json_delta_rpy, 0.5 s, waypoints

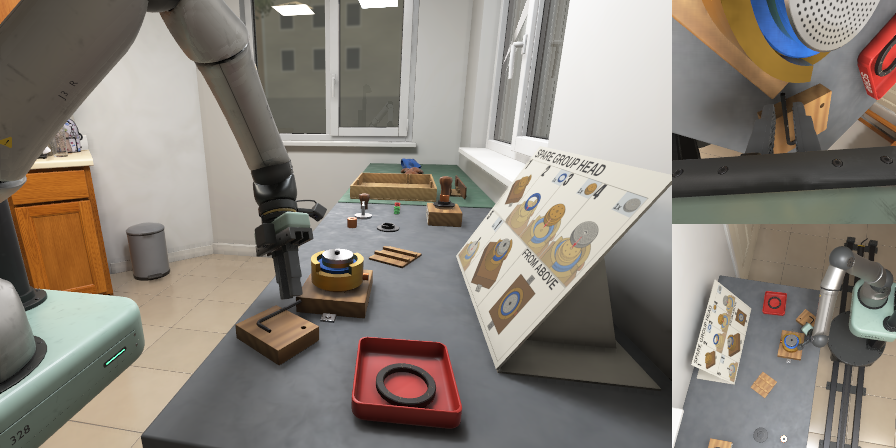R 361 264 47, 28 -48 -83, 74 -44 50, 18. Base. Camera 541 -276 326, -18 94 -28, 98 19 0

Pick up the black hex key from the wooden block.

{"arm": {"position": {"x": 5.0, "y": -8.1, "z": -12.9}, "rotation": {"roll": 0.5, "pitch": 0.2, "yaw": 0.3}}, "base": {"forward": 0.0, "left": 0.1, "turn_left": 0.0}}
